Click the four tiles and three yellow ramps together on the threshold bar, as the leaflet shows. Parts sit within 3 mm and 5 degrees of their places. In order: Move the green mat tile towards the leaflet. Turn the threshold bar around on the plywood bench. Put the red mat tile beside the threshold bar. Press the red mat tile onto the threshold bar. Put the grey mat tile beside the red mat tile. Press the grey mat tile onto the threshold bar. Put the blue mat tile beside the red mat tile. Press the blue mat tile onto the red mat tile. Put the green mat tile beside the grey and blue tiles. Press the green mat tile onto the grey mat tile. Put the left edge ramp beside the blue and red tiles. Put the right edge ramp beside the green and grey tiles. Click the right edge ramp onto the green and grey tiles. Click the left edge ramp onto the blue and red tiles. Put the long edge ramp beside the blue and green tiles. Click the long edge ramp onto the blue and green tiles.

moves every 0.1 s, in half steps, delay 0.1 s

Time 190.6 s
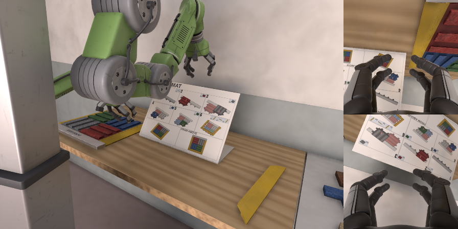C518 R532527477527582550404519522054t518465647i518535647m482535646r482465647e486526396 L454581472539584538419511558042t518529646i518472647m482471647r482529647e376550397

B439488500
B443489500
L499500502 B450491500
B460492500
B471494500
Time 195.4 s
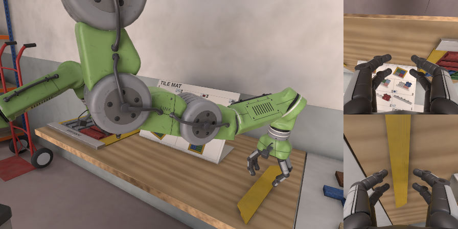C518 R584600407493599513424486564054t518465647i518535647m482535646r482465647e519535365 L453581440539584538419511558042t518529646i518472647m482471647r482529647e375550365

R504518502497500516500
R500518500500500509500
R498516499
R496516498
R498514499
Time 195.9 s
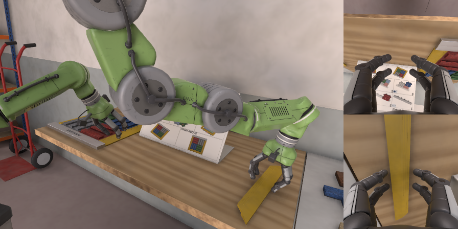C518 R584605407485598513425480564054t518465647i518535647m482535646r482465647e524533367 L452581440539584538419511558042t518529646i518472647m482471647r482529647e375550364

R498510499
R498506499
hold
hold
hold
Rt500503500i500497500m500498500r500503500
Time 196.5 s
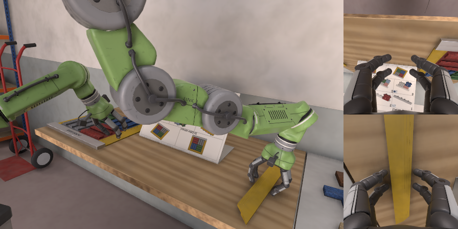C518 R584607408485598513425481564053t518465647i518534647m482535646r482465647e524534367 L452581440539584538419511558042t518529646i518472647m482471647r482529647e375550364

Rt500508500i500492500m500492500r500508500
Rt500512500i500488500m500488500r500512500
Rt500512500i500488500m500488500r500512500
Rt500501499i500497499m500498499r500503499
Rt500507498i500489497m500490498r500511497
Rt500506498i500488497m500489497r500512497
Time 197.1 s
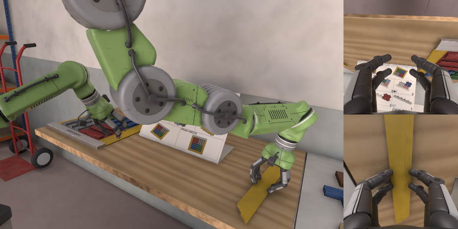C518 R584607408486598513425481564032t518477646i518525646m482525646r482475646e524534367 L452581440539584538419511558042t518529646i518472647m482471647r482529647e375550364

R498498499t500508498i500487496m500488497r500513496
Rt500508498i500486496m500487496r500515496
R498496499t500509497i500484495m500485495r500516495
R498494499i500483495m500484495r500517495
R498492499t500511497i500482494m500483495r500519494
Rt500512496i500480493m500481494r500520493
R498490499i500479493m500480494r500522493
R496486498
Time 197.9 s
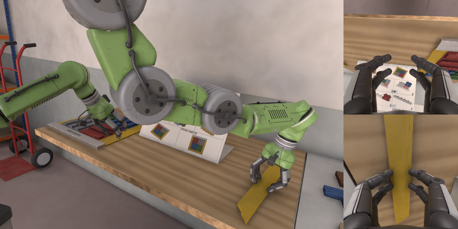C518 R584606408485598513425481564031t518477646i518525647m482525646r482475647e524533367 L453581440539584538419511558042t518529646i518472647m482471647r482529647e375550364

R496476498
R499466497
R498458499
R496456498
R498456499
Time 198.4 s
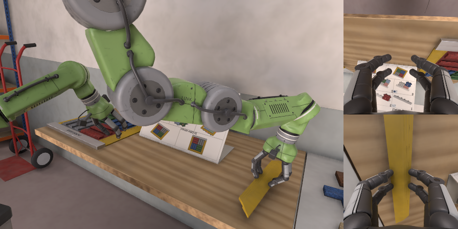C518 R584598408486598513425481564031t518477646i518524647m482525647r482475647e523531366 L453581440539584538419511558042t518529646i518472647m482471647r482529647e375550364

R498462499
R498474499
R496484498
R498488499
hold
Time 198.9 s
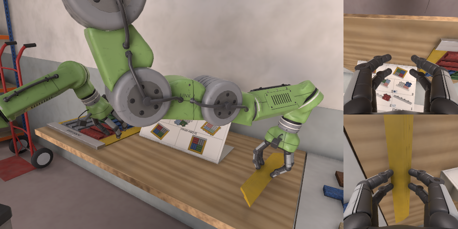C518 R584592408486598513425481564031t518477646i518524647m482525647r482475647e523528366 L453581440539584538419511558042t518529646i518472647m482471647r482529647e375550364

hold
R497496496
hold
hold
R497496488500502500500
R496496471
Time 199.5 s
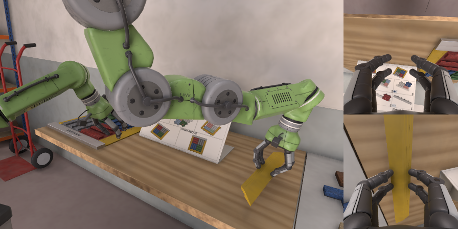C518 R584592407485598513426481564031t518477646i518525647m482525647r482475647e523528366 L453581440539584538419511558042t518529646i518472647m482471647r482529647e375550364

R496496447500504500500
R495496425499508502500
R493496402497510501500
R493496388497510501500
R491496383499510502500
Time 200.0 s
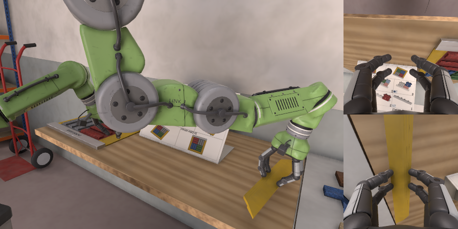C518 R583591389486598513430481569031t518477646i518524647m482525647r482475647e518531355 L453581440539584538419511558042t518529646i518472647m482471647r482529647e375550364

R491496381496512503500
R492498379496512503500
R494496380496512503500
R492496379497510501500
R492496379497510501500
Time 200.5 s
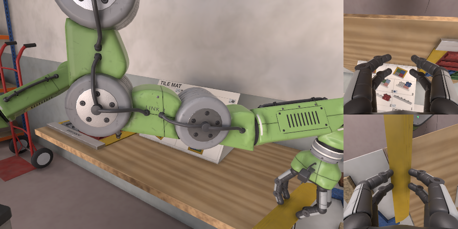C518 R581591357486598513438481576031t518477646i518524647m482525647r482475647e513532343 L453581440539584538419511558042t518529646i518472647m482471647r482529647e375550365

R491496381496512503500
R492496386496512503500
R493498397497510501500
R494498409497508501500
R494496427497506501500
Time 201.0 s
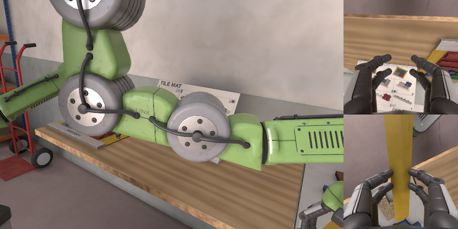C518 R579591325485598513447481582031t518477646i518524647m482525647r482475647e513532333 L453581440539584538419511558042t518529646i518472647m482471647r482529647e375550365

R496494443497506501500
R494498460
R497498474498502499500
R497496488
hold
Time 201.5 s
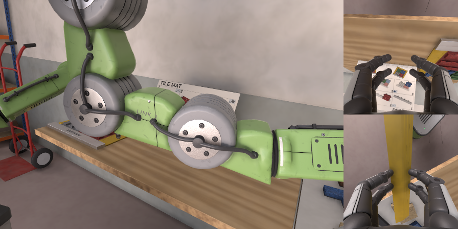C518 R579591316485598512449482584031t518477646i518524647m482525647r482475647e514532330 L452581440539584538419511558042t518529646i518472647m482471647r482529647e375550365

hold
hold
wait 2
R499498502
hold
hold
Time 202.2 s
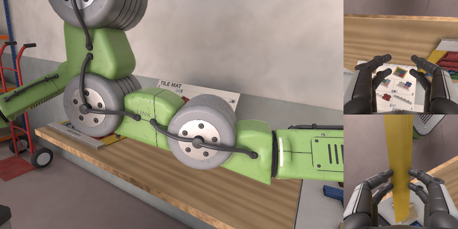C518 R579591316486598512449482584031t518477646i518524647m482525647r482475647e514532330 L453581440539584538419511558042t518529646i518472647m482471647r482529647e375550365

hold
B502502500
B506506500
R497496501 B511513500
B517520500
B522527500
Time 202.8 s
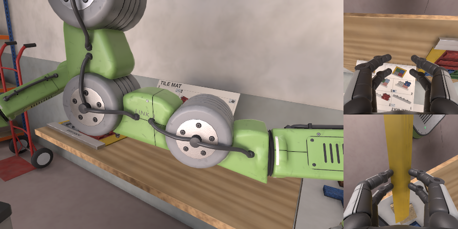C518 R577591319485598513449482584031t518477646i518524647m482525647r482475647e510532335 L450581443538584538419511558042t518529646i518472647m482471647r482529647e371550370

B527533500
B532538500
B536542500
B540547500
B542550500
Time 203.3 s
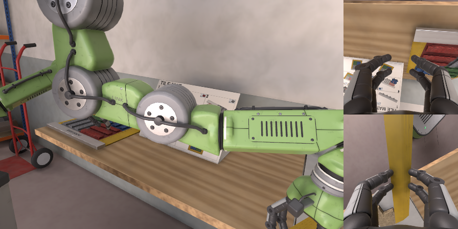C518 R561591340486598512449482584031t518477646i518524647m482525647r482475647e494532357 L435581464539584538419511558042t518529646i518472647m482471647r482529647e355550392

B544552500
B545553500
B546554500
B545554500
B544553500
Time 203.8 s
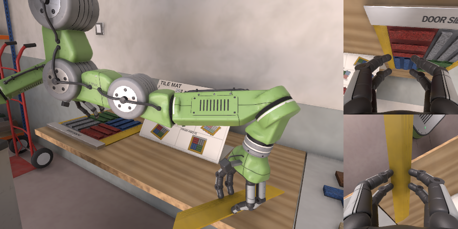C518 R537591374486598512449482584031t518477646i518524647m482525647r482475647e472532388 L411581498539584538419511558042t518529646i518472647m482471647r482529647e333550422

B542551500
B540547500
B536543500
B533538500
B528533500
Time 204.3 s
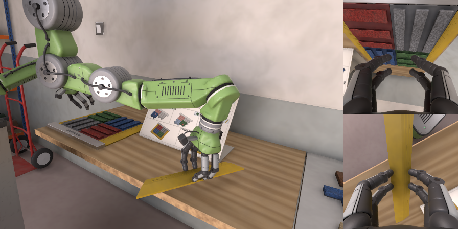C518 R520591398486598512449482584031t518477646i518524647m482525647r482475647e454532413 L393581522539584538419511558042t518529646i518472647m482471647r482529647e314550448

B523527500
B518522500
B512515500
B506507500
hold
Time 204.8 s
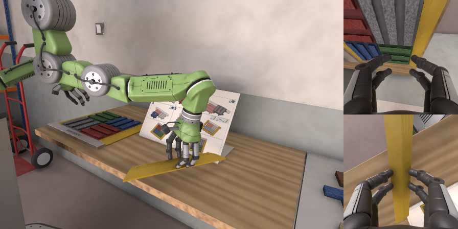C518 R510590411486598512449483584031t518477646i518524647m482525647r482475647e446532424 L384581535539584538419511558042t518529646i518472647m482471647r482529647e307550459

hold
hold
hold
hold
hold
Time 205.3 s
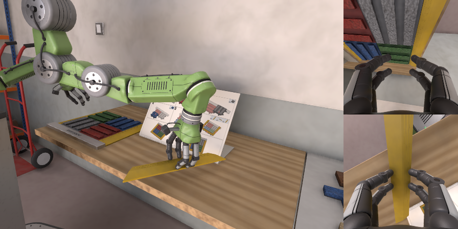C518 R511591410485598512449482584031t518477646i518524647m482525647r482475647e446532424 L385581534539584538419511558042t518529646i518472647m482471647r482529647e307550459

hold
hold
hold
R503496499501492498500
R506494501501484498500
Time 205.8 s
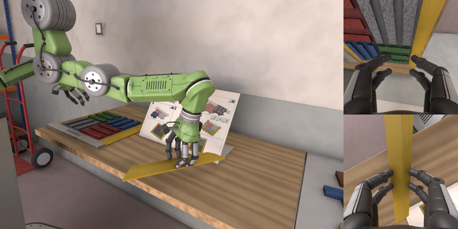C518 R511591410486598512447482583031t518477646i518524647m482525647r482475647e446532424 L385581534539584538419511558042t518529646i518472647m482471647r482529647e307550459

R513494501502472496500
R519494502504462495500
R522492506505452494500
R523490508505446494500
R521490512503444493500
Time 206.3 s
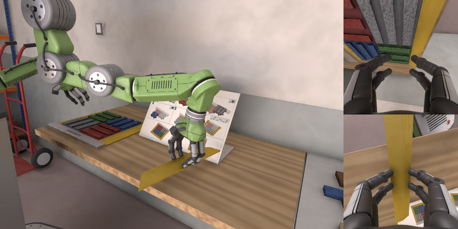C518 R517590411485598510420482557031t518477646i518524647m482525647r482475647e451532424 L385581534539584538419511558042t518529646i518472647m482471647r482529647e307550459

R517490517503444493500
R511490525505444494500
R506490529504446495500
R498492537504446495500
R490492544504446495500
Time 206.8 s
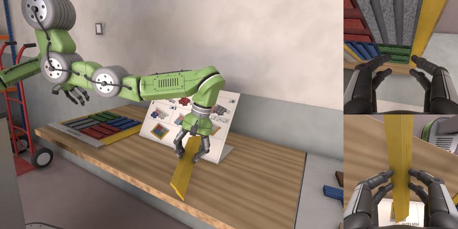C518 R520588417486599507402485514031t518477646i518524647m482525647r482475647e453533428 L384581534539584538419511558042t518529646i518472647m482471647r482529647e307550459

R483492556504446495500
R471490566504448497500
R459492578504452497500
R451492585501456498500
R441494594500464500500
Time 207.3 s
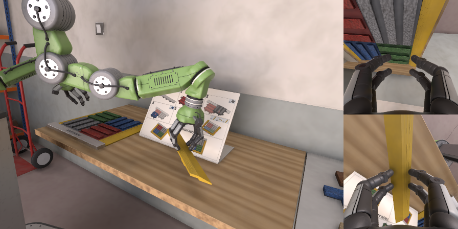C518 R512586437487599502408489462031t518477646i518524647m482525647r482475647e444537436 L384581534539584538419511558042t518529646i518472647m482471647r482529647e307550459

R433494597502470501500
R425496600502476501500
R423496599502482501500
R420496600501488503500
R419498599501492503500e450480517 Le500502500
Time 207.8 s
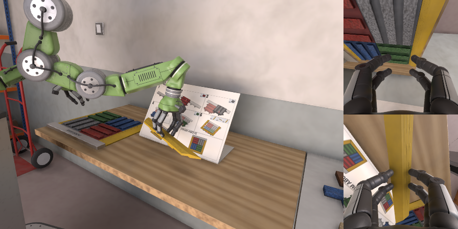C518 R493586464488599499418489443031t518477646i518524647m482525647r482475647e428538443 L384581534539584538419511558042t518529646i518472647m482471647r482529647e307550459

R419498599499496502500e455484512 Le500504500
R417498598499498502500
R415498597
R415498597499500502500
R415498597e484502519
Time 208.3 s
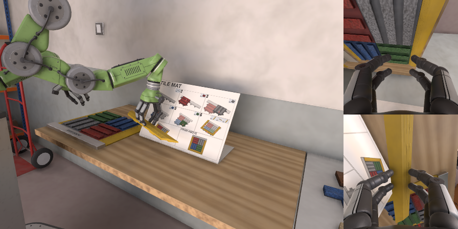C518 R474585487488599497420489441031t518477646i518524647m482525647r482475647e418535447 L384581534539584538419511558042t518529646i518472647m482471647r482529647e307550459

R417498598e491508524 Le498498499
R416500600499500502500e495502531
R418498601e497492539
R418500601500500500500e499492546
R422498601500500500500e501488554
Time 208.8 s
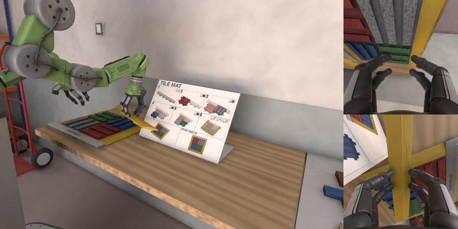C518 R452586514488599495421487440031t518477646i518524647m482525647r482475647e416535456 L384581534539584538419511558042t518529646i518472647m482471647r482529647e307550459

R423500603499498502500e501482564 Le500502500
R424500606499496502500
R428500608499494502500
R434502608500492500500
R456506609500486500500
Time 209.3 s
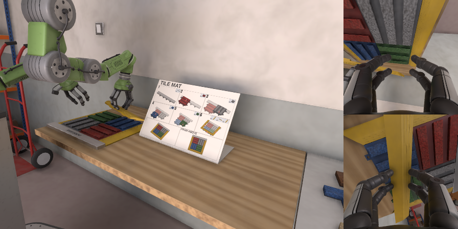C518 R433587542488599492424485436031t518477646i518524647m482525647r482475647e416530477 L384581534539584538419511558042t518529646i518472647m482471647r482529647e307550459

R482512604499480502500
R523518579498476504500
R552528549499472502500
R555538524499478502500
R541544512500486500500
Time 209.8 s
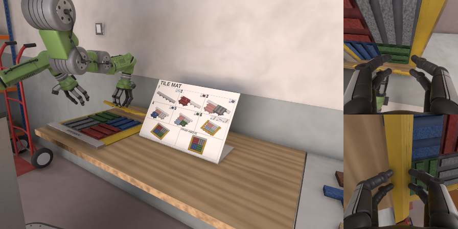C518 R435593563488598485441481422031t518477646i518524647m482525647r482475647e422524499 L384581535539584538419511558042t518529646i518472647m482471647r482529647e307550459

R522538506
R508526502503498499500
R503512499
hold
R501498498
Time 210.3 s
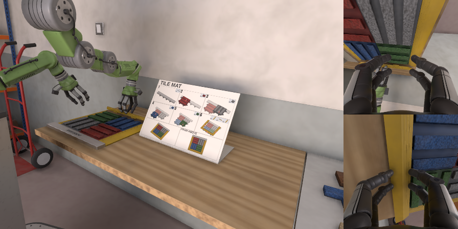C518 R439601564488598484445480419031t518477646i518524647m482525647r482475647e424526501 L384581534539584538419511558042t518529646i518472647m482471647r482529647e307550459

hold
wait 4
R500496496
hold
hold
hold
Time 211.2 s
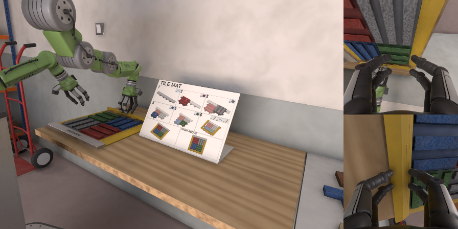C518 R440601564488598485445481419031t518477646i518524647m482525647r482475647e424526501 L384581534539584538419511558042t518529646i518472647m482471647r482529647e307550459

R496498494
R495502491501498498500
R496506494
R497510496
R499510497
